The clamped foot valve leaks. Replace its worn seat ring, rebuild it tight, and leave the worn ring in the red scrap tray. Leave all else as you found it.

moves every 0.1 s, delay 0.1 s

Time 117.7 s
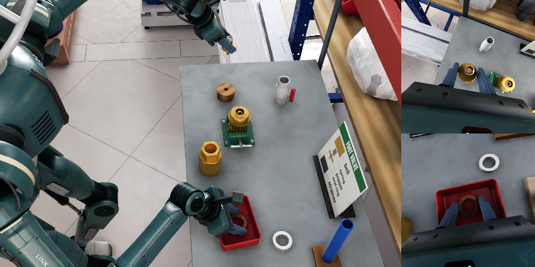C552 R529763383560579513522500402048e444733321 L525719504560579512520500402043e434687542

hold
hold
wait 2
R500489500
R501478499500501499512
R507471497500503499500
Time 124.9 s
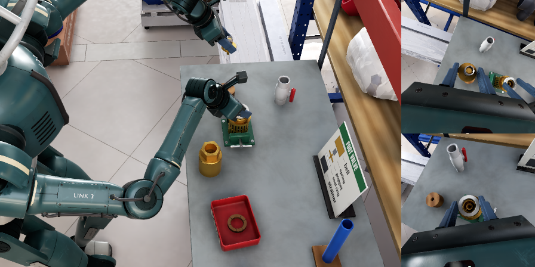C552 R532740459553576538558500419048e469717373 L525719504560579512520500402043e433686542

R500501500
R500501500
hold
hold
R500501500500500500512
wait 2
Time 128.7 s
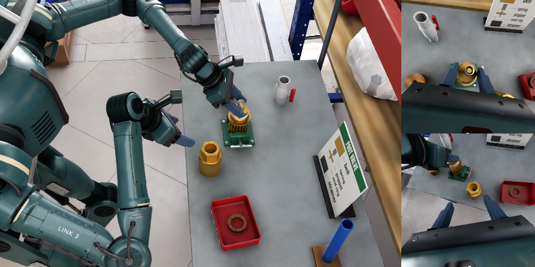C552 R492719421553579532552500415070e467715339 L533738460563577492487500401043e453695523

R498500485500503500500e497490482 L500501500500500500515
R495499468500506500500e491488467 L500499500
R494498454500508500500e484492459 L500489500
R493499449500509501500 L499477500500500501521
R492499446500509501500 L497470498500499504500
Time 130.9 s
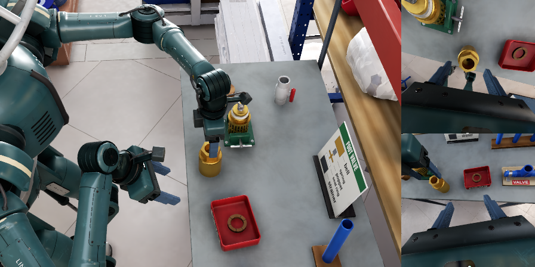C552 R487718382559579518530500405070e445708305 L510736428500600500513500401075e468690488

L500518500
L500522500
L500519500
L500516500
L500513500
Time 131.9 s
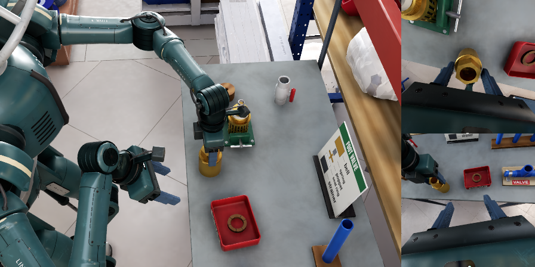C552 R487718382559579518530500405070e445708305 L510749428500600500514501401063e467696489

hold
hold
hold
hold
hold
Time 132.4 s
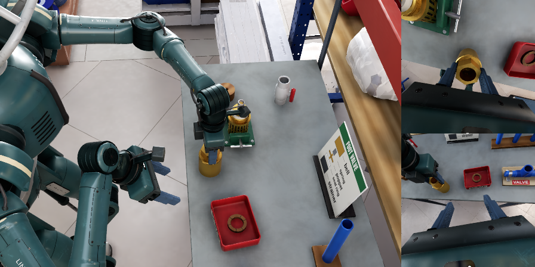C552 R487718382559579518530500405070e445708305 L511749428500600501514501401046e467696488

hold
hold
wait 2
L500487500500494500500
L500473500500487500500
L500459500500481499500
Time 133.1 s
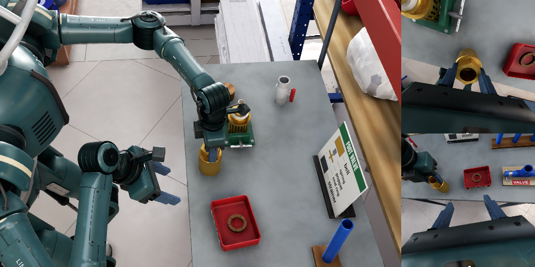C552 R487718382559579518530500405070e445708305 L511746428500600500519500402046e468695488

L500452500500477499500
L501451502500475500500
L502454503500475500500
L505460507500475500500
L508466511500475500500e498474501
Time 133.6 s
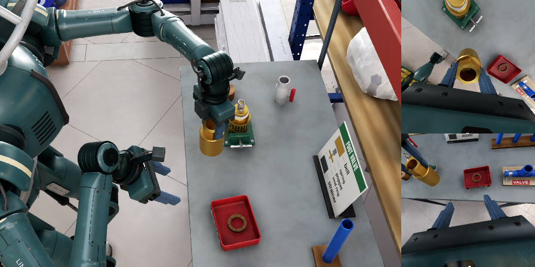C552 R487718382559579518530500405070e445708305 L511722429500600500559500419046e468684488

L510474515500475500500e497474504
L513480519501475499500e496481506
L515486523501474500500
L517490526500474500500
L519494528500475500500
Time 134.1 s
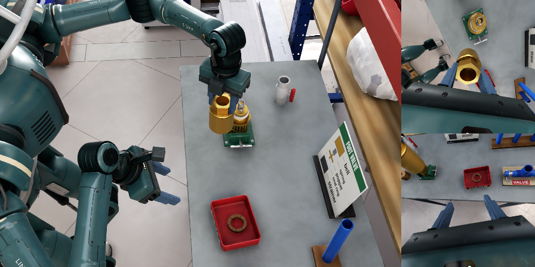C552 R487718382559579518530500405070e445708305 L518711439500600500589501455046e467674490

L520497531500475499500
L521499532500475499500
L521500531500476500500
L517500525501479500500
L513500519501484500500
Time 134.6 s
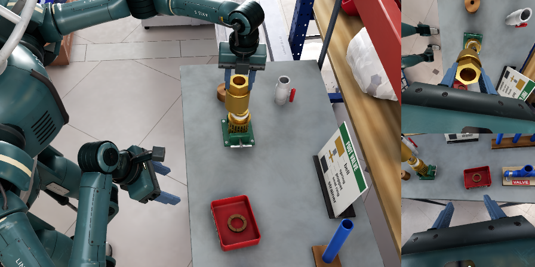C552 R487718382559579518530499405070e445708305 L528710455499600500600501499046e466673493

L507499511500491499500
L503498504
L500498500500500500500
hold
hold
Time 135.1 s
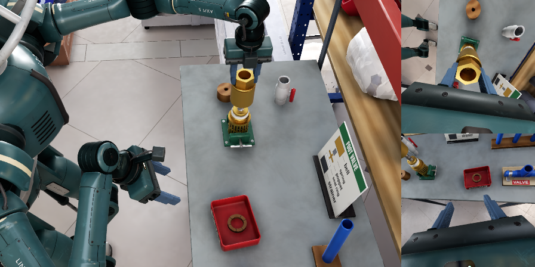C552 R487718382559579518530499405070e445708305 L531711459500600500599500511046e466673492

L500499500
hold
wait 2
L499508500
L499517500
L500521501
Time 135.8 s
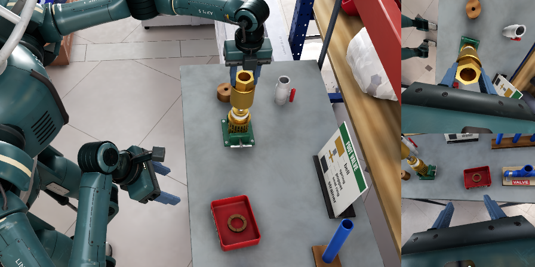C552 R487718382559579518530500405070e445708305 L531713459500600500599500511046e466674492

L500518500
L499515500
L499511500
L500509500
L500509500
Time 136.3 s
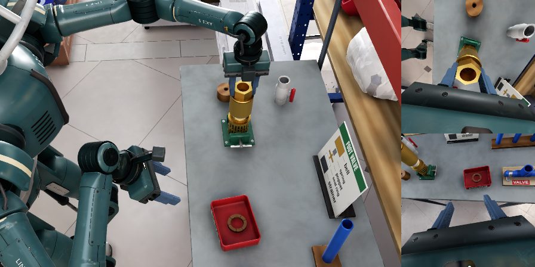C552 R487718382559579518530500405070e445708305 L531722459500600500599500511046e466679495

L499509500
L499508500
L500507500
L500505500
L499503500
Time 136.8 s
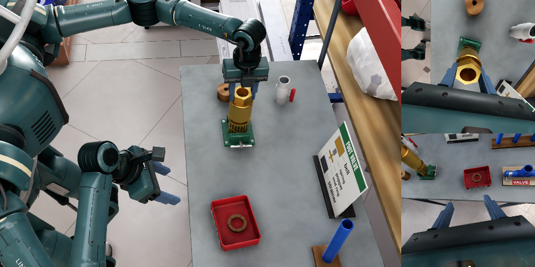C552 R487718382559579518530499405070e445708305 L531727460500600500599500511046e466681496

hold
hold
L499502498500522501500
L499502498500543501500
L499502498500552501500
L499502498500553501500
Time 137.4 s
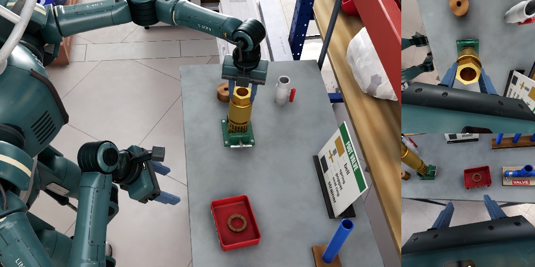C552 R486718382559579518530499405070e445708305 L531727460501600500596499472046e466681496

L499502498500554502500
L499502498500554502500
L499502498500554502500
L499502498500553502500
L499501498500553502500
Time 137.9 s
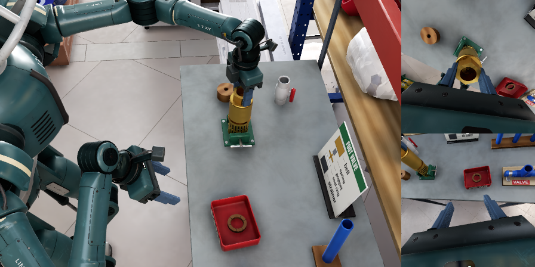C552 R486718382559579518530499405070e445708305 L531727460501600500531499405046e466682497

L499501498501554502500
L499501498501554502500
L499501498501553501500
L500501498501553501500
L500501498501554501500
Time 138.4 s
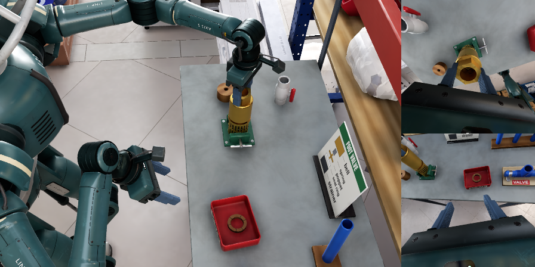C552 R487718382559579518530499405070e445708305 L531727460501600499440500420046e466682497

L500501498501554501500
L499501497500553501500
L499501497500554501500
L499501497500554501500
L499501497500553501500
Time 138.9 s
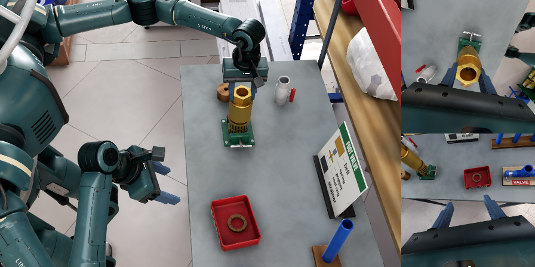C552 R487718382559579518530499405070e445708305 L531727460501600500400501504046e466682497

L499501497500554501500
L499501497500554501500
L499501497500553501500
L499501497501553501500
L499501497501554501500
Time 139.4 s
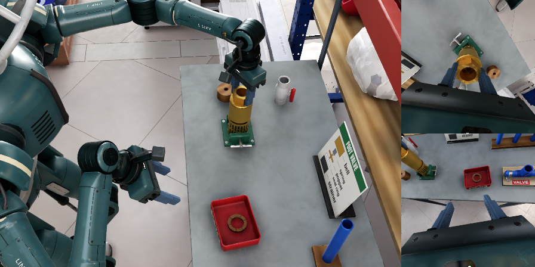C552 R487718382559579518530499405070e445708305 L531727460501600499446501584046e466682497

L499501497501554501500
L499500498501550501500
L499500498501532501500
L499500498501513501500
hold
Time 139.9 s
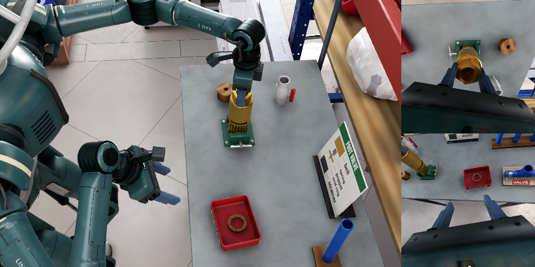C552 R487718382559579518530499405070e445708305 L531728460501600499519501598046e466682497

hold
L500499500500500500500
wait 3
L500500499500500500515
hold
hold
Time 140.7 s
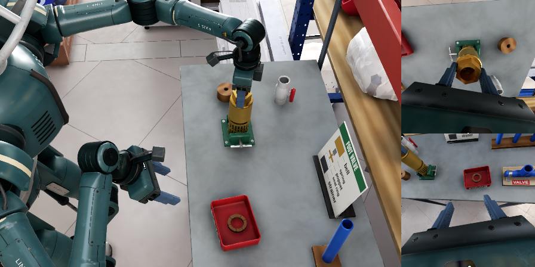C552 R487718382559579518530499405070e445708305 L531727459501600499520501598055e466682497

hold
L500500501500499500500
L499501500501483501500
L499501498501461501500
L500501498501449500500
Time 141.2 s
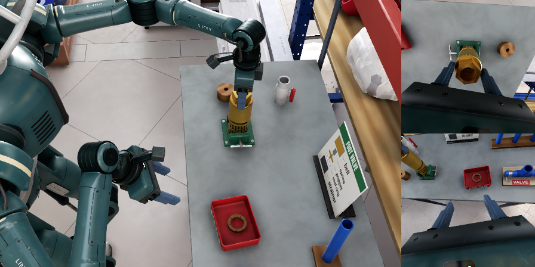C552 R487718382559579518530499405070e445708305 L531728459500600500503500600061e466682496

L500501500500445500500
L500500501500445499500
L500500500500445499500
L500500500500445500500
L500500500500445500500
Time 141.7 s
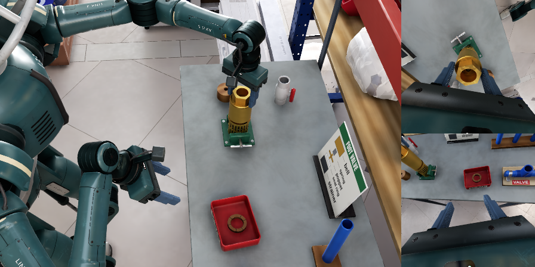C552 R487718382559579518530499405070e445708305 L531728459500600500417500556061e466682496

L500500500501446500500
L500499500501445499500
L500499500500445499500
L500500500500445499500
L500501500500446500500
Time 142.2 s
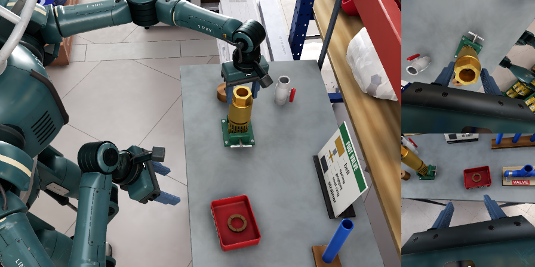C552 R487718382559579518530500405070e445708305 L531728459500600500408500460061e466682496

L500500500500445500500
L500500500500445500500
L500500500501445500500
L500500500501446500500
L500499500501445499500
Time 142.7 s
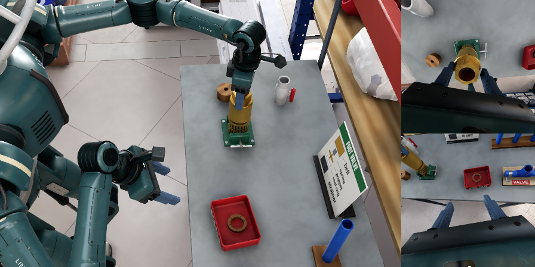C552 R487718382559579518530499405070e445708305 L531728459500600500485500401061e466682495

L500499500500445499500
L500500500500445499500
L500500500500446500500
L500500500501446500500
L500500500501445500500
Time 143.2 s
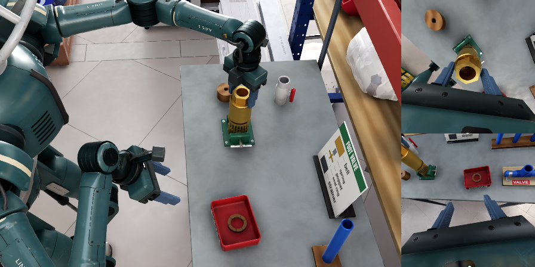C552 R487718382559579518530500405070e445708305 L531728459500600500575500434061e466682496

L500500500500445500500
L500500500500445499500
L500500500500447499500
L500500500500464500500
L500500500500484500500
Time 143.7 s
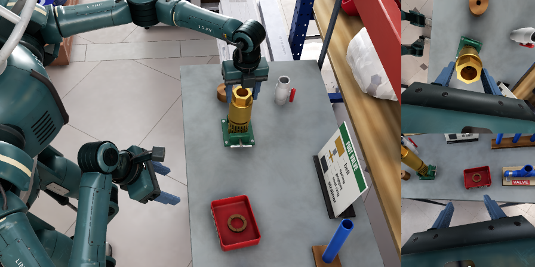C552 R487718382559579518530500405070e445708305 L531728459500600500597500525061e466682496

hold
L500500500500500500474
hold
hold
hold
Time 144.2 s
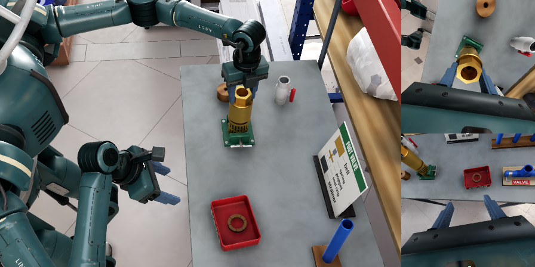C552 R487718382559579518530500405070e445708305 L531728459500600500595500532046e466682496

hold
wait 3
L499500500500523501500
L499500500500545501500
L499500500500554501500
L499500500500554501500
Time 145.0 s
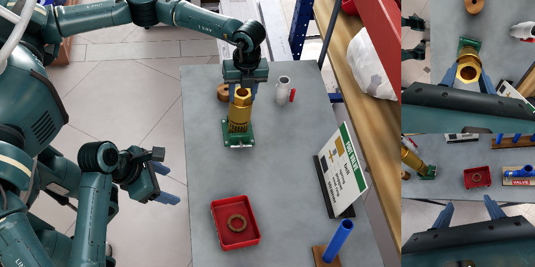C552 R486718382559579518530499405070e445708305 L531728459500600500600500500046e466682496

L500500500500555501500
L500500500500555501500
L501500500500555501500
L501500499500555501500
L501500499500555501500
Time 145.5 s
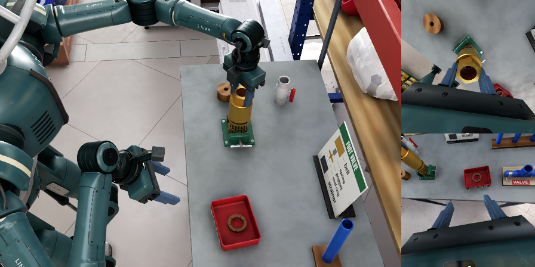C552 R486718382559579518530499405070e445708305 L531728459501600500554499416046e466682497

L502500499501554501500
L502500498501555501500
L502500498500555501500
L502500497500555501500
L502500497500555501500
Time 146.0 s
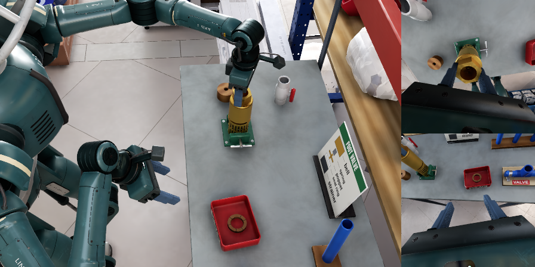C552 R486718382559579518530499405070e445708305 L530728460500600500458500409046e466682497

L501500496500555500500
L501500496500555500500
L501500495500555501500
L500500495500556501500
L500500495499556501500
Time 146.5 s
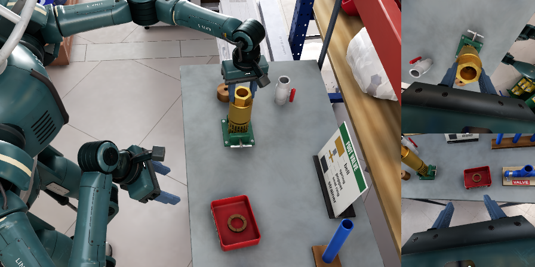C552 R487718382559579518530499405070e445708305 L531728460501600500401501487046e466682496

L499500495499555501500
L499500495499555502500
L498500495500556502500
L498500495500556502500
L497500496500555502500
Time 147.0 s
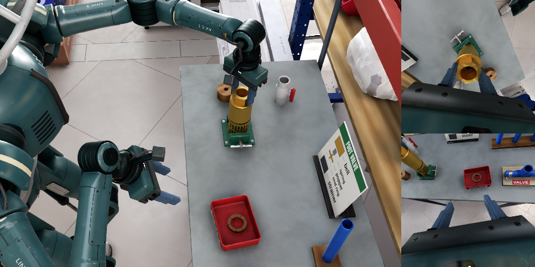C552 R487718382559579518530499405070e445708305 L532728460501600500436501577046e466682497

L497500496500555502500
L497500497500552502500
L497500497501533502500
L497500498501513502500
L497500498
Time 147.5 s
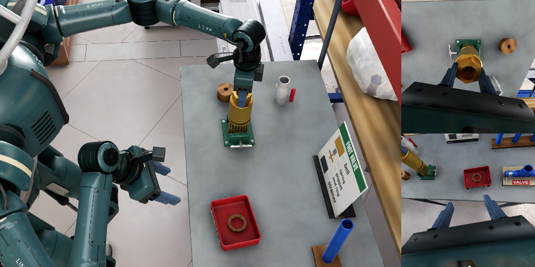C552 R487718382559579518530499405070e445708305 L532728459502600499519500598046e466682497

hold
L500500500500500500500
hold
hold
hold
L499500500500500500515
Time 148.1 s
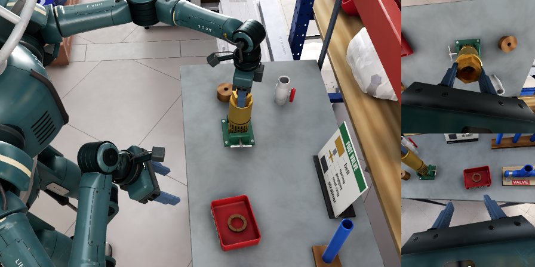C552 R487718382559579518530500405070e445708305 L532728459501600499521500598046e466682496

hold
L500500500
hold
L500500499500498500500
L499500499501481501500
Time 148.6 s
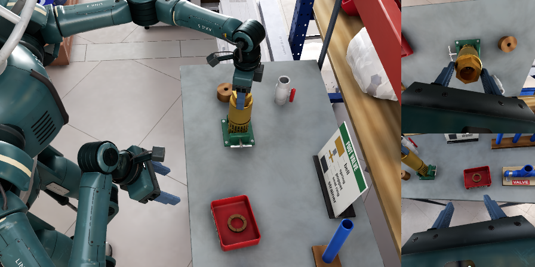C552 R487718382559579518530500405070e445708305 L532728459501600499521500598061e466682497

L498500498501460501500
L498500499500448501500
L499500500500446500500
L500500501500445500500
L500500500500445499500
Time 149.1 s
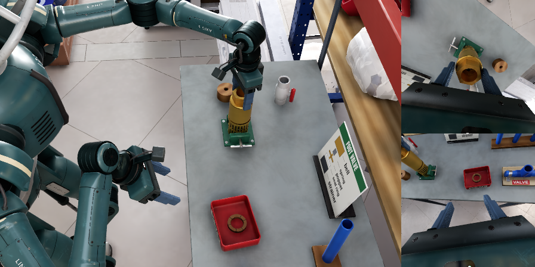C552 R487718382559579518530499405070e445708305 L531728459500600500455500589061e466682496

L500500500500445499500
L500500500501446500500
L500500500500446500500
L500500500500445499500
L500500500500445499500
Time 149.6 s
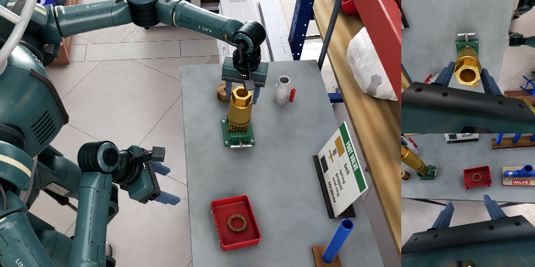C552 R487718382559579518530500405070e445708305 L531728459500600500400500510061e466682496

L500500500501445500500
L500500500501445500500
L500500500500445500500
L500499500500445499500
L500500500500445499500
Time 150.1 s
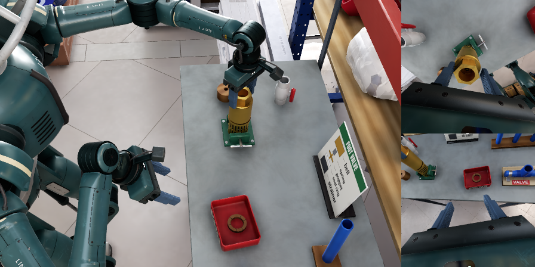C552 R487718382559579518530500405070e445708305 L531728459500600500439500421061e466682496

L500500500501445500500
L500500500500445500500
L500500500500446499500
L500500500500446499500
L500500500501445500500
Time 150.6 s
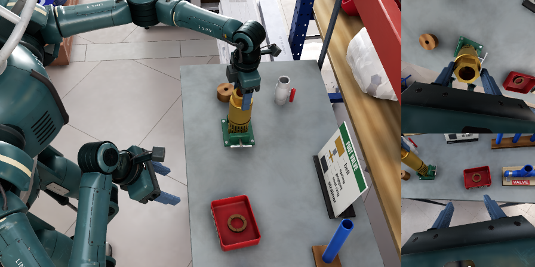C552 R487718382559579518530500405070e445708305 L531728459500600500534500406061e466682496

L500500500501445500500
L500500500500445500500
L500500500500445500500
L500500500500446500500
L500500500501447499500
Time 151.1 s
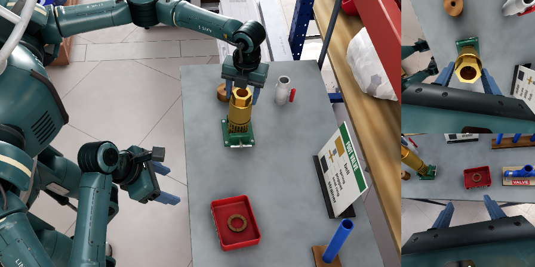C552 R487718382559579518530499405070e445708305 L531728459500600500598500479061e466682496

L500500500500463499500
L500500500500485500500
hold
L500500500500500500474
hold
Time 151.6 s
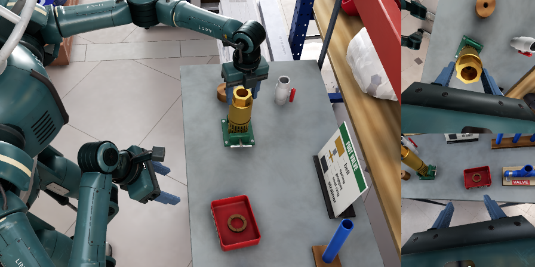C552 R487718382559579518530499405070e445708305 L531728459500600500595500531061e466682496

hold
hold
hold
hold
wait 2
L499500499500523501500
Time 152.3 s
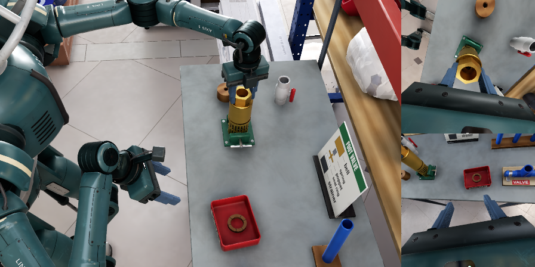C552 R487718382559579518530500405070e445708305 L531728459500600500595500531046e466682496

L499500499500545501500
L499500499500554501500
L499500499500555501500
L500500499500555501500
L500500499500555501500
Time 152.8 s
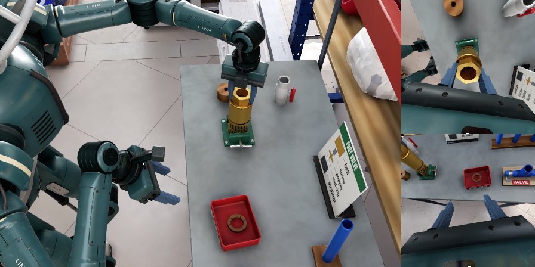C552 R487718382559579518530499405070e445708305 L531728459501600500592499461046e466682496

L500500499500555502500
L500500499500555502500
L501500499500555501500
L501500498501555501500
L501500498501555501500
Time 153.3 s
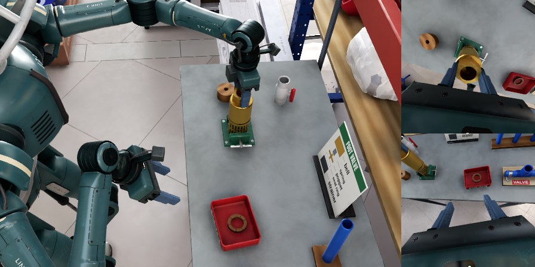C552 R486718382559579518530499405070e445708305 L531728459501600500516499401046e466682497

L501500498500555501500
L501500497500555501500
L501500497500555501500
L501500497500555501500
L500500496500555501500
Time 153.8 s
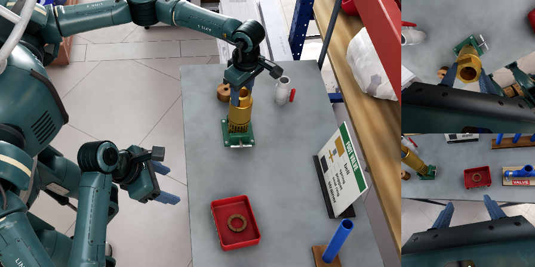C552 R486718382559579518530499405070e445708305 L531728460500600500425500433046e466682497

L500500496500555501500
L500500496500555501500
L500500496500555501500
L499500496500556501500
L499500496500556501500
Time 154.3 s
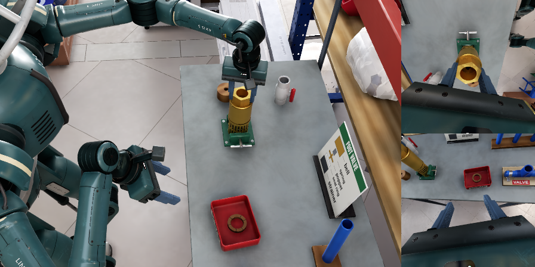C552 R487718382559579518530499405070e445708305 L531728460501600500404501527046e466682497

L499500496500555502500
L498500496500555502500
L498500496500555502500
L498500497500555502500
L498500497500552502500
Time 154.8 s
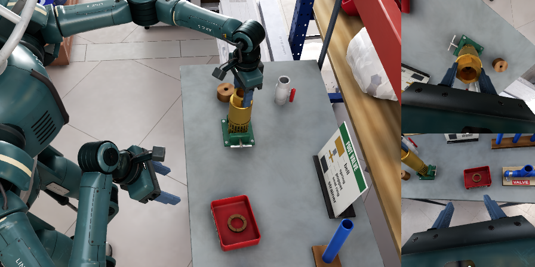C552 R487718382559579518530499405070e445708305 L531728460501600500472501596046e466682497

L498500497501533502500
L498500498501513502500
hold
L498500498
L500500500500500500500
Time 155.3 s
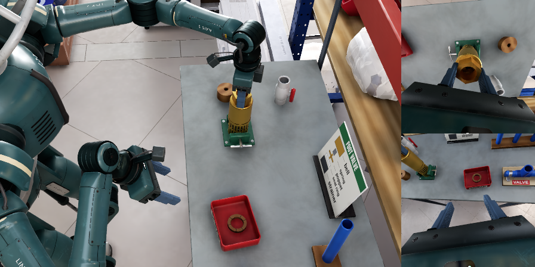C552 R487718382559579518530499405070e445708305 L531728459501600499521500598046e466682496

hold
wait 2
L500500500500499500515
hold
L500500500500500500500
hold
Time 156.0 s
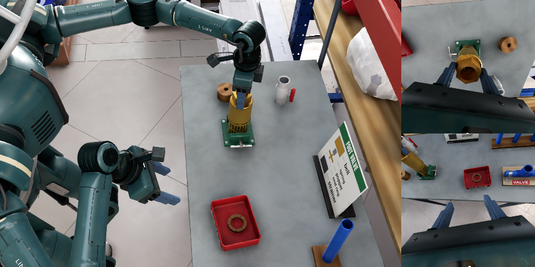C552 R487718382559579518530500405070e445708305 L531728459501600499521500598061e466682496

L500500500500499500500
L499500499501483501500
L498500498501462501500
L499500498500451500500
L500500500500449499500
